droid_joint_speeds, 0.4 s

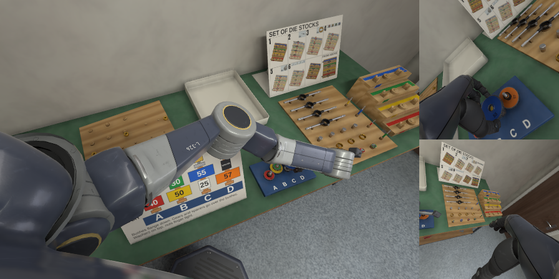R joints 78 80 -45 102 77 -100 13, 432 -402 450, 0 0 -100, 100 0 0, 96, tips 15 -12 123, 21 106 124, 4 106 125, -13 107 122, -28 104 102. L joints -28 69 -100 35 49 -80 114, 538 -106 82, 0 0 -100, -78 -62 0, 32, tips 14 -14 124, 15 -77 125, 6 -45 63, -10 -43 56, -22 -42 51. Torso joints 739. Base. Head 24 56. Camera 100 25 738, 52 23 -83, 40 -92 0

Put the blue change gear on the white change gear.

[0.00, 0.00, 0.00, 0.00, 0.00, 0.00, 0.00, 0.00, 0.000, 0.000, 0.000, 0.000, 0.000, 0.000, 0.000, 0.000, 0.000, 0.000, 0.000, 0.000, 0.000, 0.000, 0.000, -0.08, -0.07, 0.02, -0.17, -0.02, 0.09, -0.02, 0.83, 0.000, 0.000, 0.000, 0.000, 0.000, 0.000, 0.000, 0.000, 0.000, 0.000, 0.000, 0.000, 0.000, 0.000, 0.000, 0.000, 0.000, 0.000, 0.000, 0.00, 0.00]
